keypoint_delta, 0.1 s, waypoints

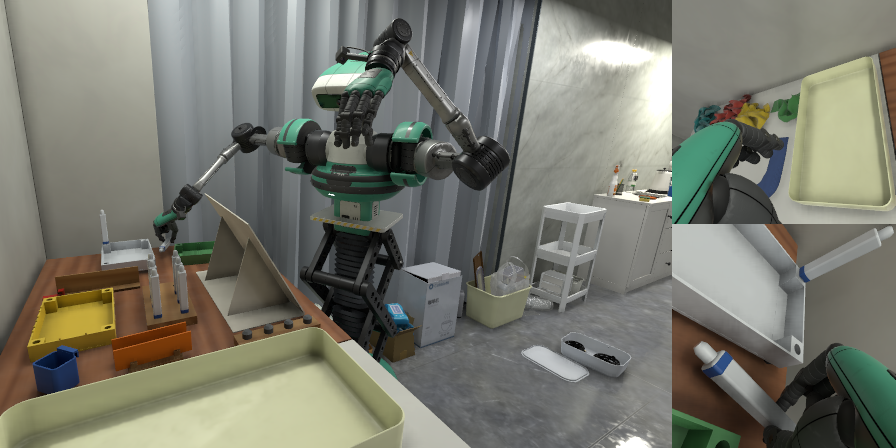R -629 435 1346, -7 94 34, -98 -1 -18, 5, tips 16 32 124, 16 59 126, 7 45 63, -10 43 56, -22 42 51. L 39 18 706, -1 100 0, 49 1 87, 96, tips 15 12 123, 21 -106 124, 4 -106 125, -13 -107 122, -28 -104 102. Base. Camera 479, 1 25 97, 100 -4 0

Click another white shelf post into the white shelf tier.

R496514499496501495506502496t502517495i503483494m500500500r500500500l501499501 L499500500502499501502501501 B500500500
